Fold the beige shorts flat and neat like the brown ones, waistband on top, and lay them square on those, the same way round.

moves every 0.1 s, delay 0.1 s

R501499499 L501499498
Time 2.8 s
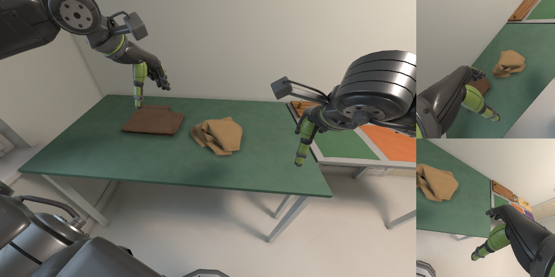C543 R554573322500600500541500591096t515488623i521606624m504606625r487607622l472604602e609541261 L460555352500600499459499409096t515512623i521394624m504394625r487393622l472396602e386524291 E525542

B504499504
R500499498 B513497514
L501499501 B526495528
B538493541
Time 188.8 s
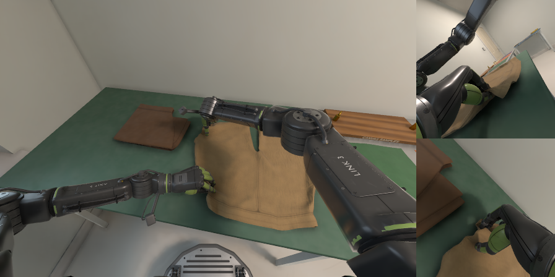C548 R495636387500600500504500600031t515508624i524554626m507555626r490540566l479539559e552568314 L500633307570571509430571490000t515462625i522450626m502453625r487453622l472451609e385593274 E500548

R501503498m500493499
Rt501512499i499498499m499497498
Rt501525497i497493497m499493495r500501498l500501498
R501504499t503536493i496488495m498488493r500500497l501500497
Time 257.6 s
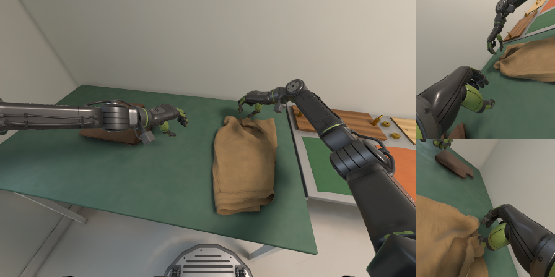C548 R538619393474595516419469551029t515525624i523569625m506569625r490540566l479539560e586582302 L470607354524594524434534433040t515480625i521425625m504426626r487426621l472423609e385537287 E500548

R499512503500500500500
R499510502
R499507501
hold
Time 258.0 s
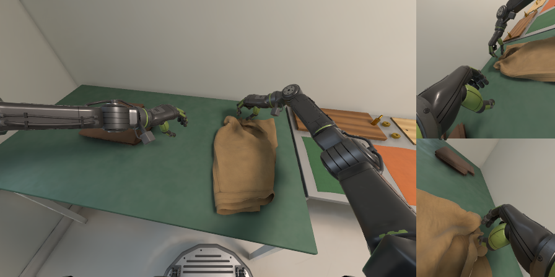C548 R538624395474595516419470551029t515525624i523569625m506569625r490540566l479539560e581583303 L470607354524594524434534433040t515480625i521425625m504426626r487426621l472423609e385537287 E500548

hold
hold
hold
R504499499501500501500t500496500i500504500m500504500
R507499500
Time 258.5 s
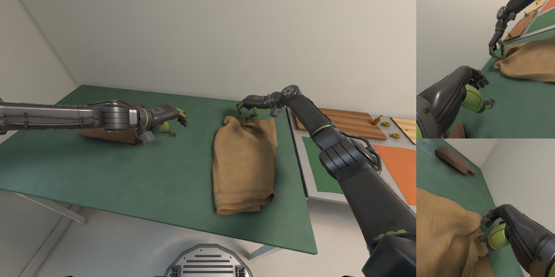C548 R538625395474595516419469551029t515525624i523569625m506569625r490540566l479539560e581583304 L470607354524594524434534433040t515480625i521425625m504426626r487426621l472423609e385537287 E500548

R510499500501500502500
R512499500502500503500
R514501500502500503500
R513500501502500503500
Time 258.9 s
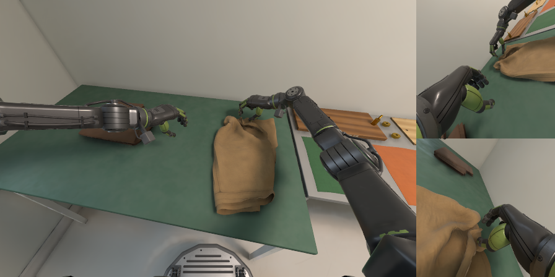C548 R542625396471594518420466550036t515521624i523573625m506573625r490540566l479539560e581583303 L470607354524594524434534433040t515480625i521425625m504426626r487426621l472423609e385537287 E500548

R511500501503500503500
R509501500503500503500
R506502499502500503500
R503501499502500503500
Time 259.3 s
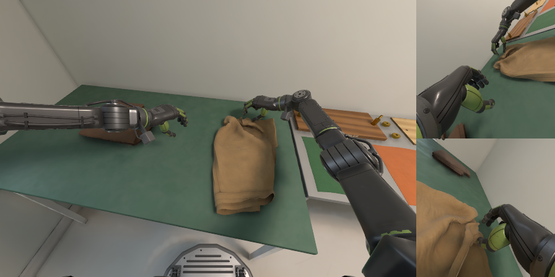C548 R547626397466592521422460549037t515521624i523573625m506573625r490540566l479539560e581584303 L470607354524594524434534433040t515480625i521425625m504426626r487426621l472423609e385537287 E500548

R501504499
R500507499
R499508499
R500508499
